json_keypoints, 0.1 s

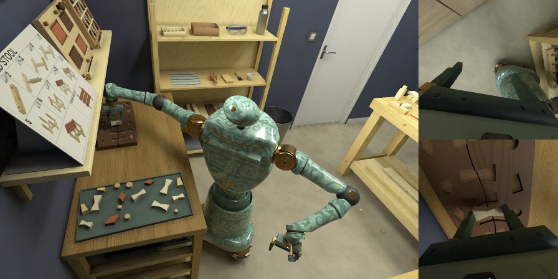R 147 -781 946, 1 2 -100, -69 72 1, 61. L 347 382 701, 0 0 -100, 0 -100 0, 110. Base. Camera 1039 207 1869, -71 -28 -64, -43 90 8
{"right": {"points": [146.1, -783.1, 1065.9, 175.0, -810.5, 945.7, 119.3, -752.0, 946.1]}, "left": {"points": [347.6, 382.5, 821.0, 347.5, 317.5, 701.0, 347.4, 447.5, 701.0]}, "base": [0.0, 0.0, 0.000]}

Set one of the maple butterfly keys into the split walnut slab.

{"right": {"points": [140.1, -792.6, 1055.1, 165.5, -817.3, 935.1, 115.1, -767.5, 935.1]}, "left": {"points": [347.9, 382.8, 821.1, 347.9, 317.8, 701.1, 347.7, 447.8, 701.1]}, "base": [-0.1, 0.1, 0.000]}
